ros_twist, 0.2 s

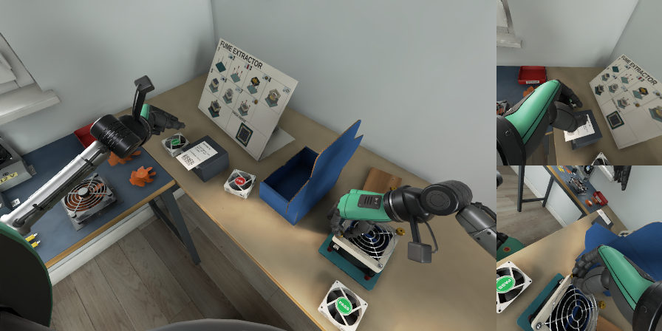R 383 -126 130, 0 -1 -100, 24 97 -1, 4, tips 15 37 125, 23 56 125, 6 56 125, -10 41 66, -22 39 60. L 523 333 247, 65 -41 -64, -54 -84 0, 8, tips 15 -31 124, 15 -63 125, 7 -44 75, -10 -40 66, -21 -39 60. Base. Head 15 48. Camera 82 20 650, 64 17 -75, 26 -97 0

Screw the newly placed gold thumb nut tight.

right_twist: {linear: {x: 0.003, y: -0.003, z: -0.003}, angular: {x: -0.01, y: -0.02, z: 2.22}}
right_gripper: {position: 0.004}
right_thumb: {thumb_x: 0.000, thumb_y: 0.000, thumb_z: 0.000}
right_index: {index_x: 0.000, index_y: 0.000, index_z: 0.000}
right_middle: {middle_x: 0.000, middle_y: 0.000, middle_z: 0.000}
right_ring: {ring_x: 0.000, ring_y: 0.000, ring_z: 0.000}
right_little: {little_x: 0.000, little_y: 0.000, little_z: 0.000}
left_twist: {linear: {x: 0.000, y: 0.000, z: 0.000}, angular: {x: 0.00, y: 0.00, z: 0.00}}
left_gripper: {position: 0.008}
left_thumb: {thumb_x: 0.000, thumb_y: 0.000, thumb_z: 0.000}
left_index: {index_x: 0.000, index_y: 0.000, index_z: 0.000}
left_middle: {middle_x: 0.000, middle_y: 0.000, middle_z: 0.000}
left_ring: {ring_x: 0.000, ring_y: 0.000, ring_z: 0.000}
left_little: {little_x: 0.000, little_y: 0.000, little_z: 0.000}
cmd_vel: {linear: {x: 0.000, y: 0.000}, angular: {z: 0.00}}
head: {pan: 0.00, tilt: 0.00}
